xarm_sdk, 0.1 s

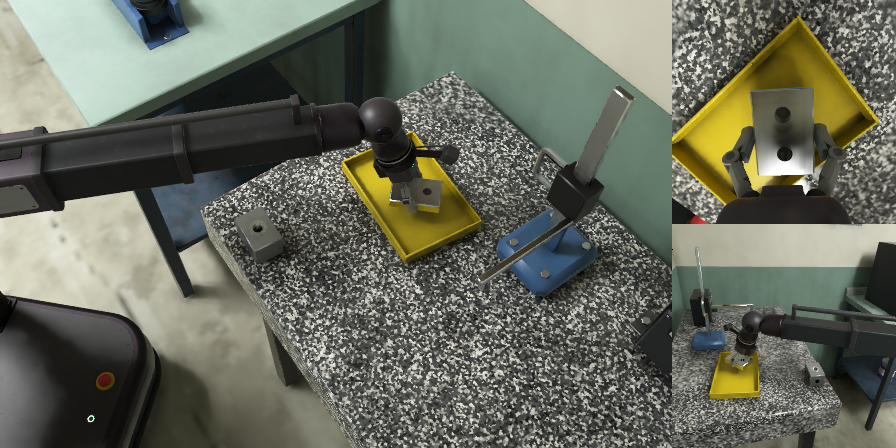R 913 298 50, 38 0 -93, 0 -100 0, 60. Camera 912 -403 1037, -11 52 -84, 98 18 -1
arm.set_servo_cartesian([913.3, 298.1, 50.2, 179.8, -22.0, 0.2])
arm.set_gripper_position(726)

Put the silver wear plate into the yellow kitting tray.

arm.set_servo_cartesian([905.8, 317.7, 51.0, 179.8, -22.1, 0.9])
arm.set_gripper_position(606)
